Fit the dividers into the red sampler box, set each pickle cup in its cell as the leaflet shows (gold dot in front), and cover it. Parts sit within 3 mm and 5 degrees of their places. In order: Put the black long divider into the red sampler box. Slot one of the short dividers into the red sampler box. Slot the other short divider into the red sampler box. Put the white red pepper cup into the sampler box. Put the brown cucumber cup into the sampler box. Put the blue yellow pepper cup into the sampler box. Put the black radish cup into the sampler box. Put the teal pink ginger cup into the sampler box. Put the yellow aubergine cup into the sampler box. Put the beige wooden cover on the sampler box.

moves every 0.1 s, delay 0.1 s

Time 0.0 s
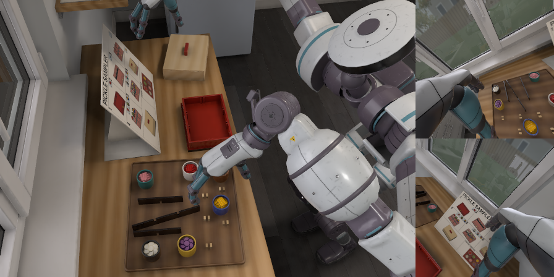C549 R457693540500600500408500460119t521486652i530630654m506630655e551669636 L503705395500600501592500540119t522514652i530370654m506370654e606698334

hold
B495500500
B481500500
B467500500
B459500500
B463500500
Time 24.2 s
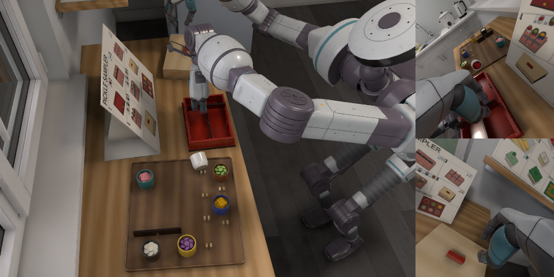C549 R470733609494600501401494509027t522534653i530582655m506582654e566762650 L488755514499598520488480597000t521453653i530433655m505433654e547689436

L499503500500500497500
L500503499
L499503498
L499503497
L500503497
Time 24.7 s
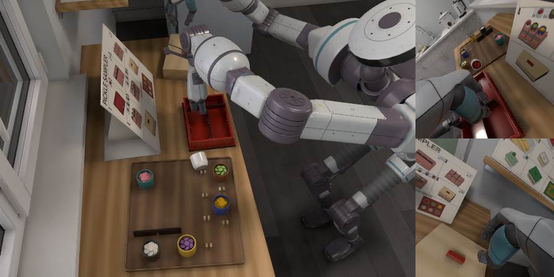C549 R471733609494600501401494509027t522534653i530582655m506582654e566762650 L488756513504598521488480597000t521453653i530433655m505433655e546691437

L500503498497500500500
L499503500494500499500
L499503504489500499500e499495526
L499504506486500499500e499493536
L499504504490500499500e500495525
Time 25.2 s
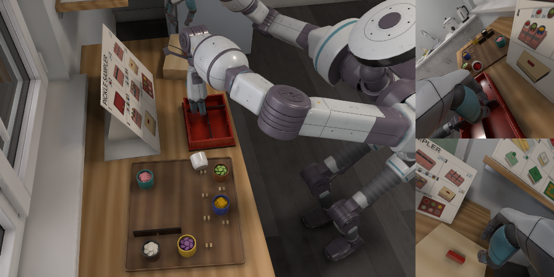C549 R471732609494600501401494509027t522534653i530582655m506582654e566762650 L487757513505599513488488599000t521453653i530433655m505433655e546690441

L499504501e500498510
hold
hold
L499505501495500500500e501494516
L498508504491500499500e503490529
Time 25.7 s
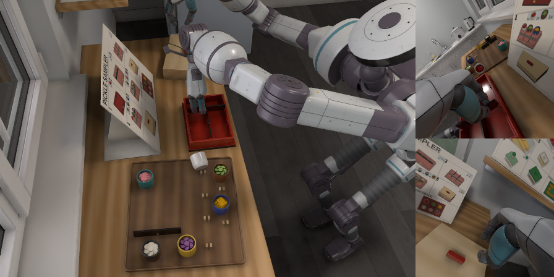C549 R471733609494600501401494509027t522534653i530582655m506582654e566762650 L487758514506600504488497599000t521453653i530434655m505433655e546688448

L499511504493500499500e501495525
L499510502
L499508499
L500506499t502487496i499508497m501505498e497507499
L500503500t501495499i500503499m500502499
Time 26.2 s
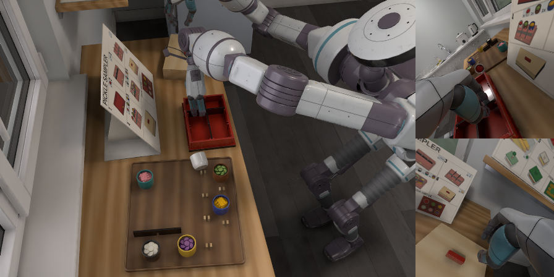C549 R470733609494600501401494509027t522534653i530582655m506582654e566762650 L487763514507600496488505599000t521453653i530434655m505433655e546687456

Lt500501500i500499500m500499500
hold
Li500499500m500499500
Lt500500499i500499500m500499500
Lt500502500i500497500m500497500
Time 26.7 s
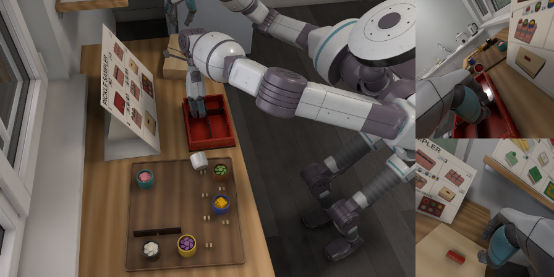C549 R471733609494600500401494509027t522534653i530582655m506582654e566762650 L487763514507600496488505599004t521456653i530432655m506432655e546688456

Lt500507500i500491500m500492500
Lt500509501i500491500m500491500
Lt500506500
Lt500501500
hold
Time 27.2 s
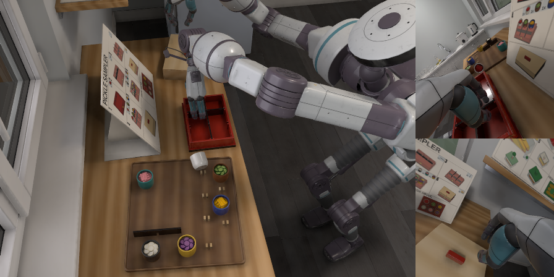C549 R471733609494600500401494509027t522534653i530582655m506582654e566762650 L487763514507600496488505599021t521463653i530422655m505422655e546688456

hold
hold
L500492500
L500483500e504486504
L499471496e508475503
L498464489e511470497
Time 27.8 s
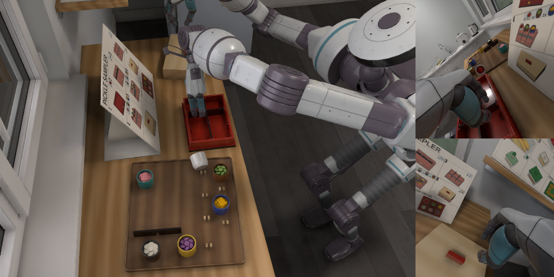C549 R470733609494600501401494509027t522534653i530582655m506582654e566762650 L487759514507600496488505599020t521462653i530422655m505422655e547685456

L496468473e509475483
L493478459499500500500
L491487450499501501500
L491493449e504497458
L491497449e503504457
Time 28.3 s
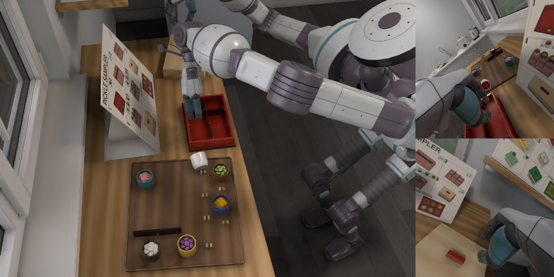C549 R470733609494600500401494509027t522534653i530582655m506582654e566762650 L483746496505600495489506599020t521462653i530422655m505422655e551674445

L491499449499501500500e504505460
L491500448499501501500e505506460
L492501449e507506460
L491501448e510498467
L491500448499501501500e513488474
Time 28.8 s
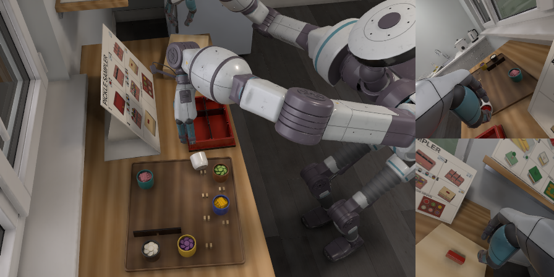C549 R471733609494600500401494509027t522534653i530582655m506582654e566762650 L479746468505600495490506599020t521462653i530422655m505422655e554676423

L492499449e514489474
L492499450499501501500e512496473
L491500449499501501500e512500472
L491500448e512500473
L491500448499501501500e512501474
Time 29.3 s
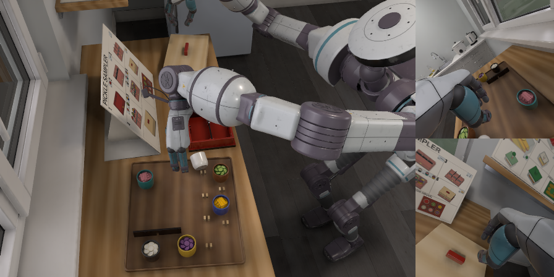C549 R471733609494600500401494509027t522534653i530582655m506582654e566762650 L473746441503600493492507599020t521462653i530422655m505422655e560673408

L492500449e512502475
L492500449499501502500e512502476
L491501449e511503478
L491504449e510506479
L491509451499501501500e508508481
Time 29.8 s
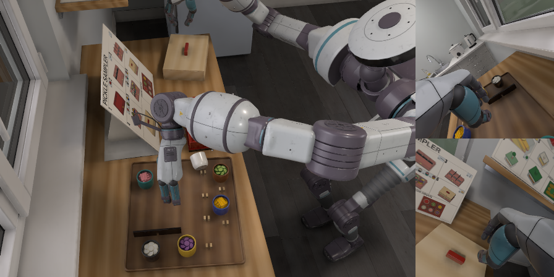C549 R471733609494600500401494509027t522534653i530582655m506582654e566762650 L468746413502600493493508599020t521462653i530422655m505422655e566675395

L493519460e505512484
L495526472e503514487
L498526486e499512493
L499519496
L500511501
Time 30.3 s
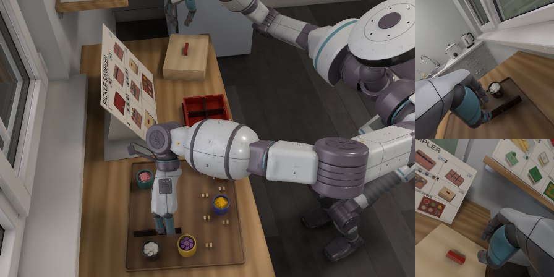C549 R470732609494600501401494509027t522534653i530582655m506582654e566762650 L465757397501600492493508599020t521462653i530422655m505422655e568681388

L500504501
hold
hold
L500507500
L500514501
L500516500
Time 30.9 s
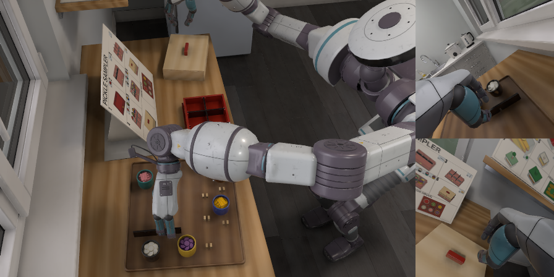C549 R471733609494600500401494509027t522534653i530582655m506582654e566762650 L465759397501600492493508599020t521462653i530422655m505422655e568683387

L499513500t500498500i500503500m500503500
L500509500t500495500i500506500m500506500
L500507500i500506500
L500505500t500495500i500507499m500506499
L500504500t500496500i500507499m500506499
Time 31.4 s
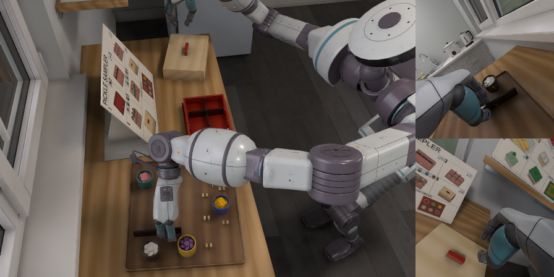C549 R471733609494600500401494509027t522534653i530582655m506582654e566762650 L465766397501600492493508599012t521459653i530427655m505426655e567686387

Lt500496500i500506500m500506500
Lt500496500i500504500m500505500
Lt500497499i500501499m500500499
Lt501490496i500505497m501501498
Lt502484494i499509496m501504498
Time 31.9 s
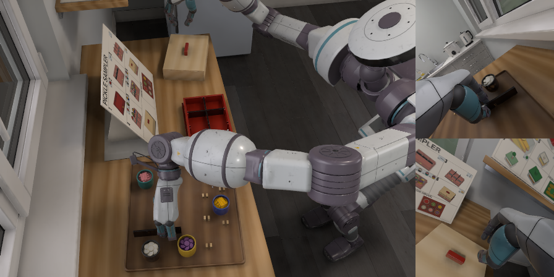C549 R471733609494600500401494509027t522534653i530582655m506582654e566762650 L465766397501600492493508599002t521455654i530433655m505433655e566687387

Lt502483494i499511496m501506498
L500499500i499511496
L500494500m500506497
L500486500e503490502
L500475500e503485504
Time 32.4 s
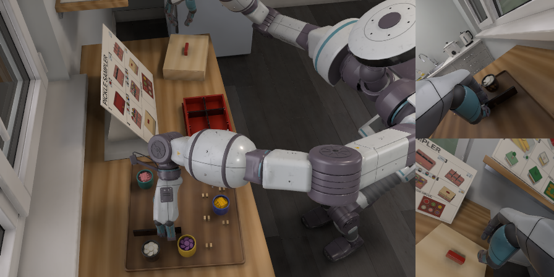C549 R471733609494600500401494509027t522534653i530582655m506582654e566762650 L465766397501600492493508599000t521453652i529433654m506433654e567686387

L501466503e507483502
L505459511501500500500e506480504
L509459522502499499500e506478507
L513467535504499499500e504481508
L516478544504499499500e501486509
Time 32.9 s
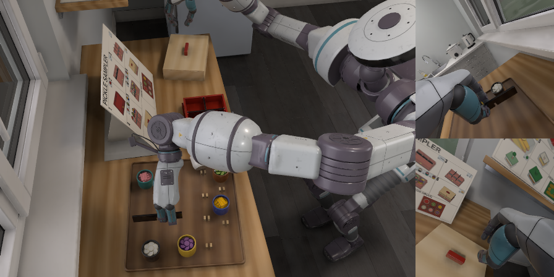C549 R471732609494600501401494509027t522534653i530582655m506582654e566762650 L467748402501600493493507600000t521453652i529433654m506433654e569677389

L518490549504499498500e498490511
L518495550505499498500
L519499551505499498500
L519501551505499498500
L519502551505499498500e493497514
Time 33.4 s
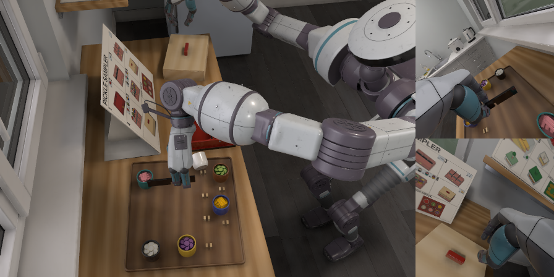C549 R471733609494600501401494509027t522534653i530582655m506582654e566762650 L477741428502600501492499600000t521453652i529433654m506433654e569671394

L519501551505499498500e492497516
L520501552505499498500e492498516
L520501552505499498500e491499517
L519501551505498498500e491499518
L519501551505498498500e491500518
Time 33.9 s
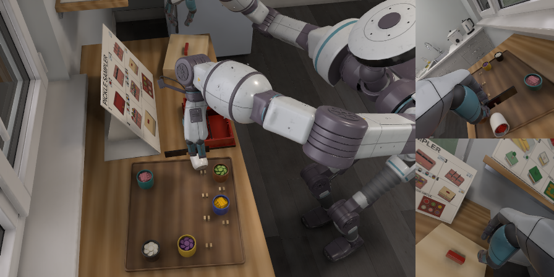C549 R471733609494600501401494509027t522534653i530582655m506582654e566762650 L488742455505600509490492599000t521453652i529433654m506433654e566670401

L519501552505499498500e490502519
L519502552505499498500e490502520
L520504551506499498500e490502521
L519506550505499498500e491501522
L517512545504499499500
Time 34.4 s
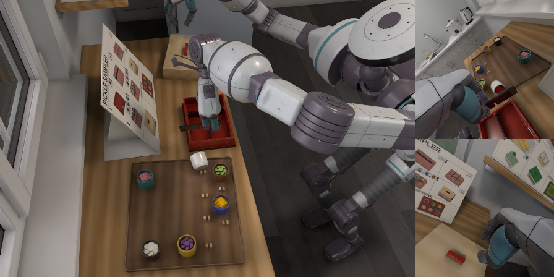C549 R471733609494600501401494509027t522534653i530582655m506582654e566762650 L499742482507598517487484598000t521453652i529433654m506433654e561670412

L514519538503500499500
L508522522
L502519507e492517500
L500512500e494516496
L500506499
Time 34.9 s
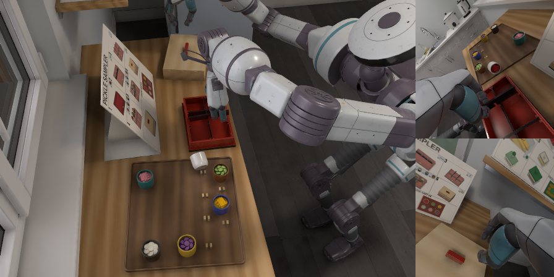C549 R471733609494600500401494509027t522534653i530582655m506582654e566762650 L505750498508598520486481597000t521453652i529433654m506433654e556675420

hold
hold
hold
hold
L500505500501499499500
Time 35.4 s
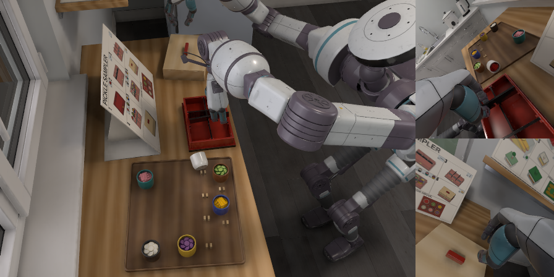C549 R471733609494600500401494509027t522534653i530582655m506582654e566762650 L505752498508597521486480597000t521453652i529433654m506433654e555677419

L500509501
L500509501
L500505501500500499500
L499502500500500500500
L498502499
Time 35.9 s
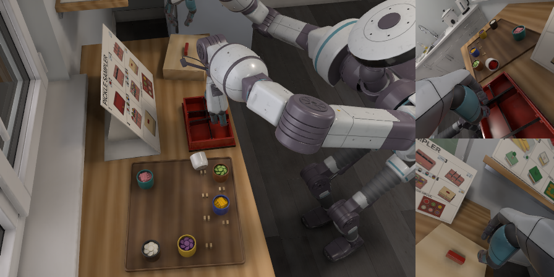C549 R471733609494600500401494509027t522534653i530582655m506582654e566762650 L505755498509597522485480597000t521453652i529433654m506433654e554679419

L498502499500500502500
L499503500500500503500
L500503500499500504500
L500504500499500505500
L501504500499500504500
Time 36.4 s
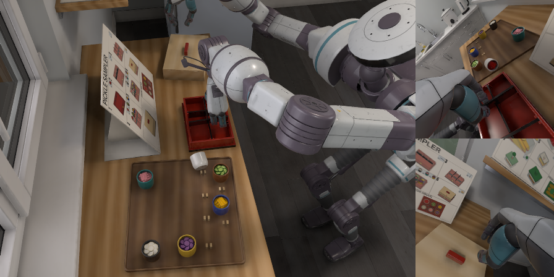C549 R471733609494600500401494509027t522534653i530582655m506582654e566762650 L504756498505598521486480597000t521453652i529433654m506433654e554679418

L501503500500500503500
L501502499
L501501498
L501502497
L501502497499500500500
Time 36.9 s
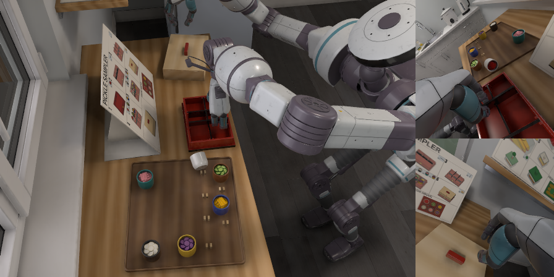C549 R471733609494600500401494509027t522534653i530582655m506582654e566762650 L505758498500598521487479597000t521453652i529433654m506433654e555678417

L500502498497500500500
L500502500494500499500e494506510
L500502504489500498500e489511521
L500504506486500498500e489507530
L500504504490500499500
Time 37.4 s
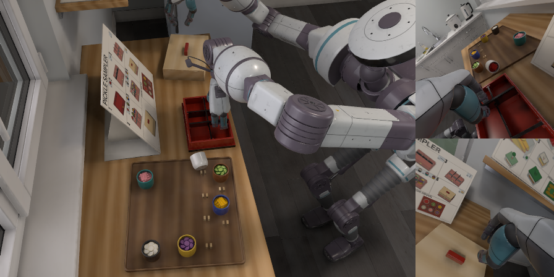C549 R471732609494600501401494509027t522534653i530582655m506582654e566762650 L505758497502599512487488598000t521453652i529433654m506433654e553680421

L500501502
hold
hold
L500503502495500499500
L499507504491500499500
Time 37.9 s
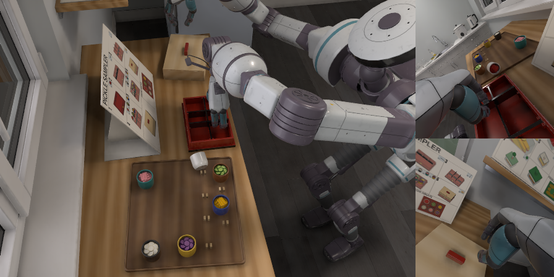C549 R471732609494600501401494509027t522534653i530582655m506582654e566762650 L505759498502600504487497599000t521453652i529433654m506433654e551681427

L499509505493500499500e494507517
L500509502e495512503
L500509500e496512498
L500508500t501488496i500509497m500504498e497509499
Lt500496499i500503499m500501499
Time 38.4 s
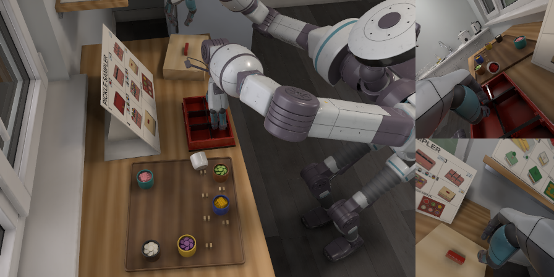C549 R471733609494600500401494509027t522534653i530582655m506582654e566762650 L505763499504600495487505599000t521453652i529433654m506433654e549684432

Lt500501500i500499500m500499500
hold
Lt500501500i500499500m500499500
hold
Lt500503500i500497500m500497500
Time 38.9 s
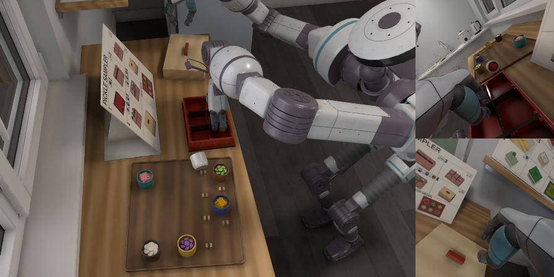C549 R471733609494600500401494509027t522534653i530582655m506582654e566762650 L505764499504600495487505599004t521455653i529431655m506431654e548686432

Lt500507500i500492500m500492500
Lt500508500i500492500m500492500
Lt501504500i500494500
hold
hold
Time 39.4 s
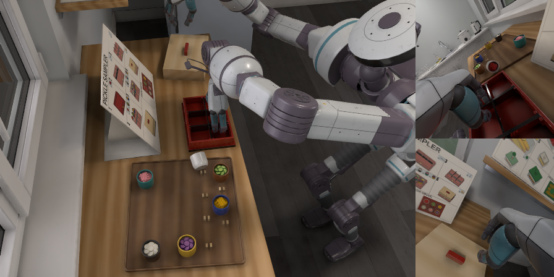C549 R471733609494600500401494509027t522534653i530582655m506582654e566762650 L505764499504600495487505599020t521462653i530423654m506422654e548686432

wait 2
L500495500
L500488500e503490502
L500479500e507480502
L500473500e509476502
L500469500e510474504
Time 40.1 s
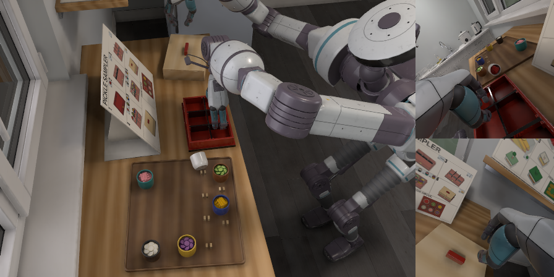C549 R470733609494600501401494509027t522534653i530582655m506582654e566762650 L505758499503600495487505599020t522462653i530422654m506422654e550681433

L500471500e510475505
L500482500e507484503
L500494500
hold
hold
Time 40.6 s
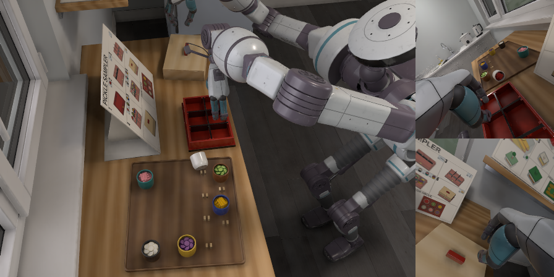C549 R471733609494600500401494509027t522534653i530582655m506582654e566762650 L505748499504600495487505599020t522462653i530422654m506422654e554672434

Li500499500
Lt500505502i500492502m500504497
Lt499521504i497475504m501517483
Lt499536502i494460501m502524461
Lt500540498i493460496m503518448
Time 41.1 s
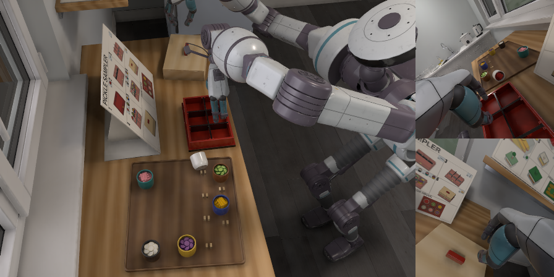C549 R471733609494600500401494509027t522534653i530582655m506582654e566762650 L505748499504600495487505599035t521475656i528405658m506435642e554672434

Lt501532495i495474494m502505460
Lm501499480
Lm500499494
hold
hold
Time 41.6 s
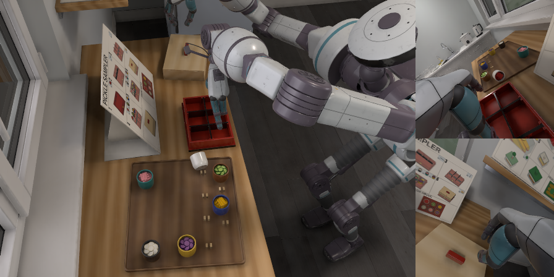C549 R471733609494600500401494509027t522534653i530582655m506582654e566762650 L505748499504600495487505599083t522514652i522375654m509446594e554672434

L498496496
L495492490t500493501i500502500
L492492484500504497500t500489501i500506500e504495490
L490496480501509494500t500487501i500508500e504497486
L489498482501512492500t499489501i499508499e503500487
L491500486501514491500t499489500i499508499e501502491
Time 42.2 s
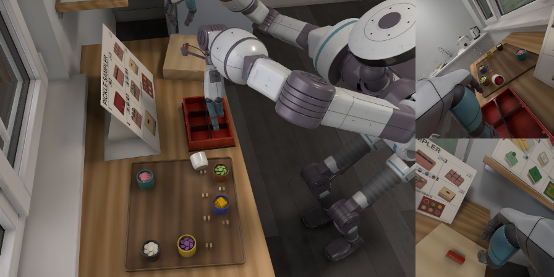C549 R471732609494600500401494509027t522534653i530582655m506582654e566762650 L502746493508600495494505600069t522503653i522383655m509446593e555670430

L492500488500516490500t500489500i500509500e501501493
L493500489499516490500t500489500i500510500
L493500489499516491500t500498500i500503500m500500499
L493500489498516491500t500493500i500508500m500500497
L493500489497516490500t500499500i500502500m500500499
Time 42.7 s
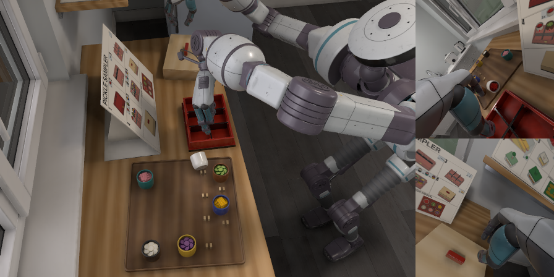C549 R471733609494600500401494509027t522534653i530582655m506582654e566762650 L498746486524597490523504597047t521488653i521396655m509446593e555672426

L493501490497516490500t500496500i500503500m500500501
L493501490497516491500t500494500i500506500m500500501
L493501490496516491500t500499500i500501500m500500501
L494501490495516492500t500497500i500503500
L494501491495516492500t500502500i500497500e499503498
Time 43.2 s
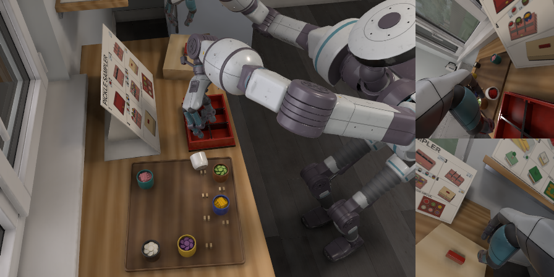C549 R471733609494600500401494509027t522534653i530582655m506582654e566762650 L495746480536590476552502586038t521483653i521403655m509446593e555672425

L494501491494516492500i500498500e498507496
L494502490494515492500e498507496
L494503490493515493500e498508494
L494503490493516493500e498509492
L495504491493516493500e498509493
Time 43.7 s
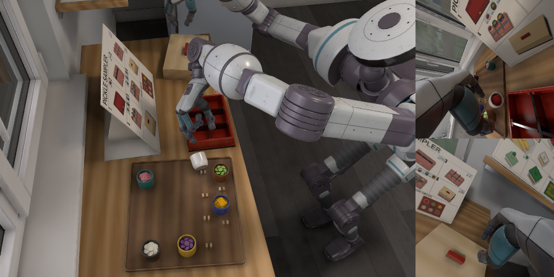C549 R471733609494600500401494509027t522534653i530582655m506582654e566762650 L491746474539580455574501567041t521484653i521400655m509446593e554675424

L496505491492516494500e498511491
L496506491491516494500e497513492
L496507491491516495500e497515490
L496512492492515496500e498514489
L497516492493513496500e499509492
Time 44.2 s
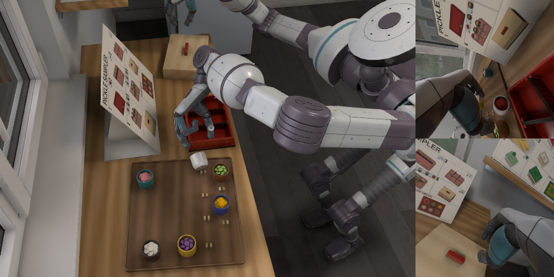C549 R471733609494600500401494509027t522534653i530582655m506582654e566762650 L488748468530568433591500541041t521484653i521400655m509446593e553682419

L499518495495508498500
L500517499
L500512501
hold
hold
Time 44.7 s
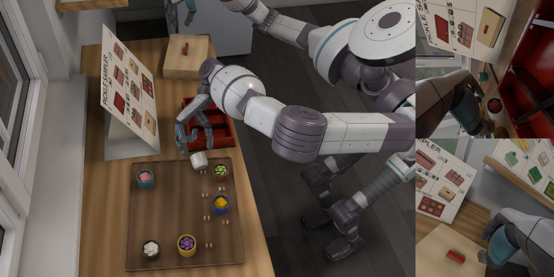C549 R471733609494600500401494509027t522534653i530582655m506582654e566762650 L487756465523562425596500530041t521484653i521400655m509446593e552686417

L500500499
hold
hold
L500505499
L501510499
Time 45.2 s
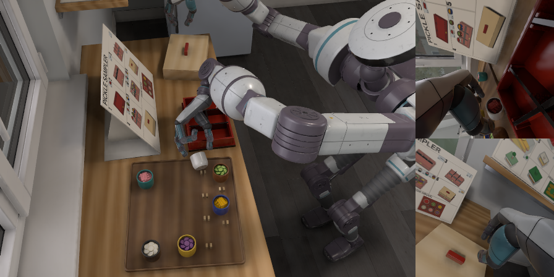C549 R471733609494600500401494509027t522534653i530582655m506582654e566762650 L487756465523562425595500530041t521484653i521400655m509446593e552687417

L501513499
L500512499
L500510499
L500508500t500498500i500502500e498512496
L500505500t500494500i500505500
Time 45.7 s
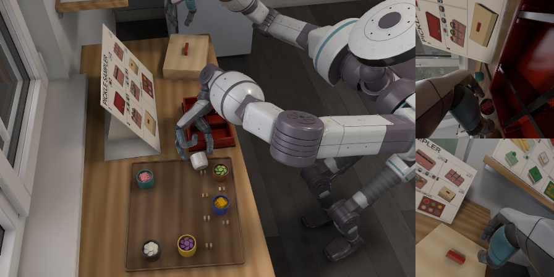C549 R471733609494600500401494509027t522534653i530582655m506582654e566762650 L487762465524562425595500530041t521484653i521400655m509446593e551690417

L500503500t500491500i500508500
Lt500490500i500505500
Lt500497500i500505500
Lt500502500i500501500
Lt501496499i501508499m500500498
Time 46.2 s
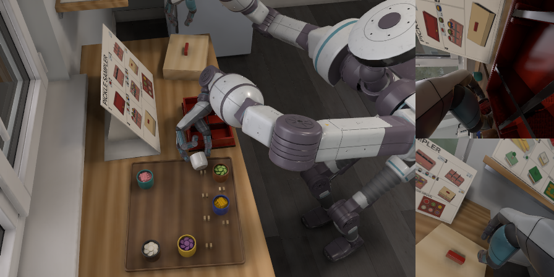C549 R471733609494600500401494509027t522534653i530582655m506582654e566762650 L487763465523562425595500530029t521476653i521406655m509446593e550693416

Lt501487498i502514498m500501496
Lt502482496i503519496
L500499500t501483497m500500496
L500495500t501481496i502519496m500500496
L500488500i502519496m500500496
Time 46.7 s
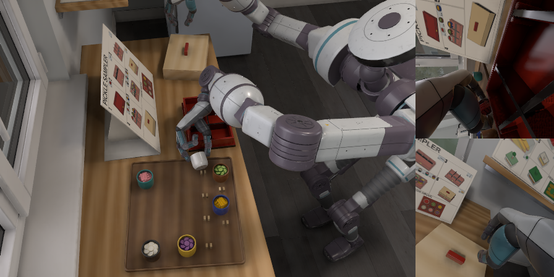C549 R471733609494600500401494509027t522534653i530582655m506582654e566762650 L487763465523562425595500530027t522475653i522410654m509447589e550693416

L500480500m500500496e505480503
L500474501502499500500m500500496e508468507
L500474502507496502500e511467502
L501479502512494504500m500500497e512475493
L500484501514493506500e510487486
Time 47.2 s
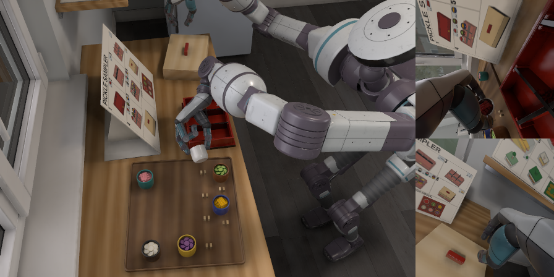C549 R471733609494600500401494509027t522534653i530582655m506582654e566762650 L487753465525565428595500532027t521475653i522410654m509446582e553682417

L500488501515492507500m500499498e508497482
L501490503515492507500e506503481
L501491505515492508500m500498498e506504481
L501491506515492509500
L503493507515492508500
